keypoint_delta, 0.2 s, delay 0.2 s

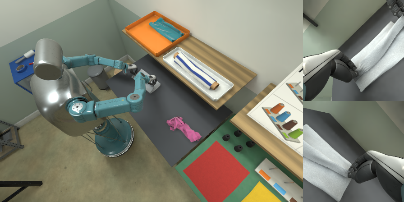R -126 1007 754, 0 100 0, 75 0 66, 0, tips 17 42 123, 22 55 125, 4 50 123. L -297 1026 908, 1 100 1, -76 1 -65, 0, tips 15 -44 122, 19 -58 125, 5 -55 124. Base. Camera 1073, -11 86 50, 99 13 0

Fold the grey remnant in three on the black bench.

R509521508501500501501500501t502527486i498481491m500496497 L507512505498500498498500498t503476488i501519492m500507496 B500500500
